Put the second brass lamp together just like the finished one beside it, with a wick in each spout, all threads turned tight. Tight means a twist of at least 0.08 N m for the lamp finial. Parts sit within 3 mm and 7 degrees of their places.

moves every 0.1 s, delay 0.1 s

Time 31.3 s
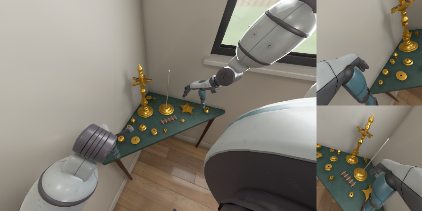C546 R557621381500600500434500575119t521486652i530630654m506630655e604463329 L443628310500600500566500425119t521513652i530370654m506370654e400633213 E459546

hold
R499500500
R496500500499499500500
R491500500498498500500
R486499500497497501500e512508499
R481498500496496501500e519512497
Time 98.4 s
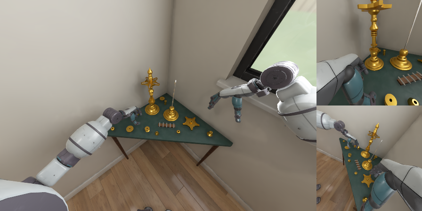C548 R585613341504597476440522577119t521486652i530630654m506630654e654598247 L462682377547588498494501400040t522484646i522401647m508446593e377635254 E506548

L479503491
L479502491
L480503491
L480503492
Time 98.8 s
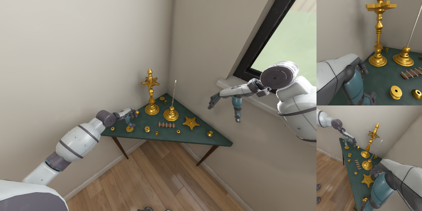C548 R585613341504597476440522577119t521486652i530630654m506630654e654598247 L453683373547588498494500400040t522484646i522401647m508446593e371631249 E506548

L480503492
L479503491500500501500
L480503491
L480505491
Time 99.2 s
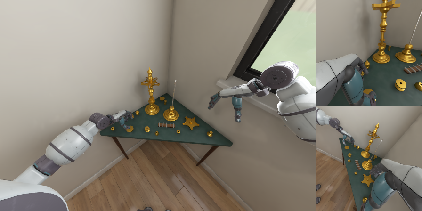C548 R585614341504597476440522577119t521486652i530630654m506630654e654598247 L444684370546589498494501400040t522484646i522401647m508446593e364626244 E506548

L482507492
L487510493
L493511495
L497508497
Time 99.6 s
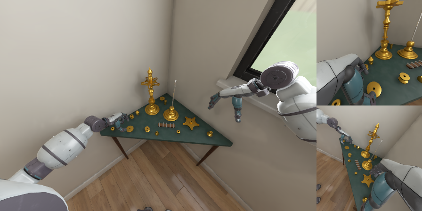C548 R585613341504597476440522577119t521486652i530630654m506630654e654598247 L438687366546589498494501400040t522484646i522401647m508446593e360622240 E506548

L499504499
hold
hold
hold
L503507499
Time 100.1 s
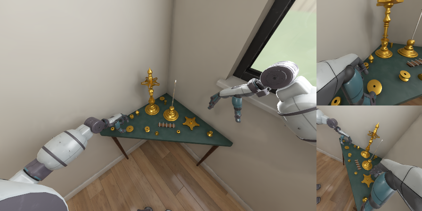C548 R585613341504597476440522577119t521486652i530630654m506630654e654598247 L437689366546589498494501400040t522484646i522401647m508446593e360622239 E506548

L507514499
L511520498
L511520499
L509518499
